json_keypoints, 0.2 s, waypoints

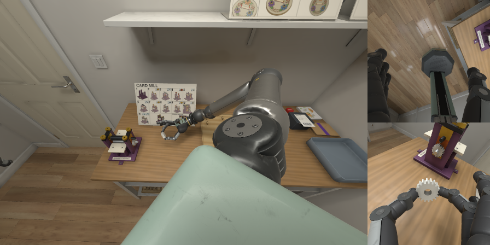R 454 -357 100, 53 75 -39, 84 -41 34, 29, tips 0 -26 144, 23 77 145, 0 21 146, -23 78 145. L 594 191 373, 0 0 -100, 0 -100 0, 126, tips 0 76 145, 23 -74 147, 0 -74 147, -23 -74 147. Base. Head -54 48. Camera 101 -66 703, 39 -54 -75, -81 -59 0
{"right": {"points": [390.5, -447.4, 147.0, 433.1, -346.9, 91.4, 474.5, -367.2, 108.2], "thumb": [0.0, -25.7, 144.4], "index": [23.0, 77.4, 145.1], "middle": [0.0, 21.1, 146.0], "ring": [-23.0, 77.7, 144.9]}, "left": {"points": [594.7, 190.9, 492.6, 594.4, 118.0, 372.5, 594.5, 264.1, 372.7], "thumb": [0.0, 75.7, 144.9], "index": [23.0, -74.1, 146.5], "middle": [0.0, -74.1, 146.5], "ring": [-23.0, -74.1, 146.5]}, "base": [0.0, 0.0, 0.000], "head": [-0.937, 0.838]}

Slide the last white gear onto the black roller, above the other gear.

{"right": {"points": [403.3, -389.0, 132.3, 474.1, -294.2, 105.9, 498.7, -316.7, 113.2], "thumb": [0.0, -7.1, 138.4], "index": [23.0, 78.0, 145.1], "middle": [0.0, -6.6, 134.1]}, "left": {"points": [594.6, 191.1, 492.6, 594.4, 118.1, 372.5, 594.4, 264.2, 372.7]}, "base": [-0.1, 0.0, 0.000]}
